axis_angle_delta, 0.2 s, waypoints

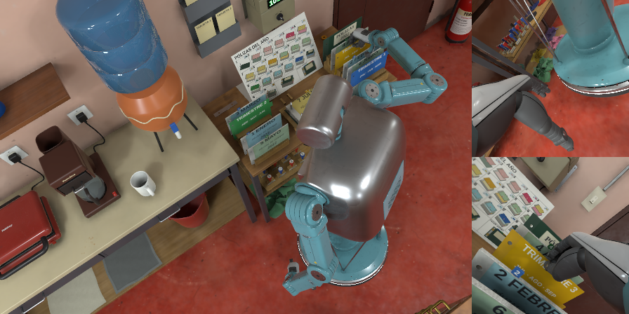R 278 -667 902, 28 -13 -95, 85 -42 31, 0, tips 18 50 119, 21 61 126, 4 61 126. L 104 322 407, -8 12 -99, -57 81 14, 96, tips 15 12 123, 21 -106 124, 4 -106 125. Base. Camera -131 630 2327, 37 -33 -87, -85 -51 -17

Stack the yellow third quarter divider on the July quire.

right position: -0.2 0.1 0.7; thumb: 0.2 1.1 -0.6; index: 0.0 -0.4 -0.1; middle: 0.0 -0.4 -0.1
left position: 0.0 0.0 0.0; rotation: -0.86 0.47 0.18 0.3; thumb: 0.0 0.0 0.0
base: 0.0 0.0 0.0
